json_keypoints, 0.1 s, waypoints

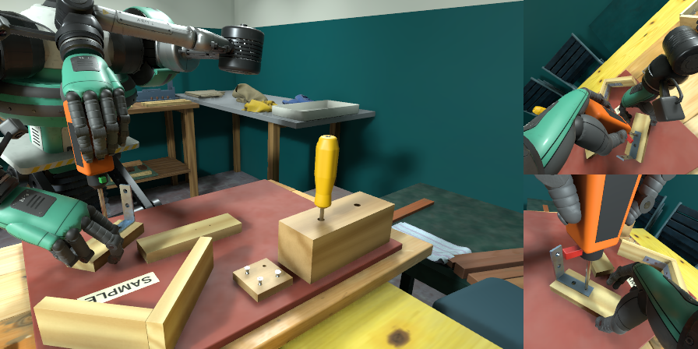R 394 -181 32, -10 37 -93, 89 45 8, 59, tips 15 9 125, 24 83 126, 7 83 125, -10 40 66, -22 39 59. L 366 -144 180, 1 -1 -100, -92 40 -1, 34, tips 25 -25 124, 19 -76 125, 3 -71 125, -12 -67 121, -28 -71 109. Base. Camera 862 -392 312, -55 76 -33, 81 59 0
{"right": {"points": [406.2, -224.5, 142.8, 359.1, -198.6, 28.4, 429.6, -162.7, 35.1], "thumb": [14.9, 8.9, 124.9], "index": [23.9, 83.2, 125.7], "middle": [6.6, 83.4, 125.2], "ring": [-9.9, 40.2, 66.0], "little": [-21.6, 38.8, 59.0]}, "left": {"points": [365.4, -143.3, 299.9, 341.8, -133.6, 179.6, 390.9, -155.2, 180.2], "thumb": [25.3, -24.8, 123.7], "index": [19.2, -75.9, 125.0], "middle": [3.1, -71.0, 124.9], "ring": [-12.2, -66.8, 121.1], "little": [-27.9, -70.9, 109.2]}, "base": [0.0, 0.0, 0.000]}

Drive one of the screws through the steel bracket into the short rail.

{"right": {"points": [407.2, -224.5, 143.2, 361.2, -197.6, 29.1, 428.8, -163.5, 35.2], "thumb": [14.9, 12.1, 124.9], "index": [23.9, 83.4, 125.7], "middle": [6.5, 83.6, 125.2], "ring": [-9.9, 40.1, 66.0], "little": [-21.2, 39.0, 58.5]}, "left": {"points": [365.1, -142.6, 306.7, 348.3, -136.8, 186.5, 383.3, -152.7, 187.0], "thumb": [19.8, -66.9, 104.1], "index": [20.8, -52.8, 119.1], "middle": [4.1, -57.8, 120.4], "ring": [-12.0, -63.6, 120.6], "little": [-27.8, -70.7, 109.1]}, "base": [-0.1, -0.6, 0.000]}
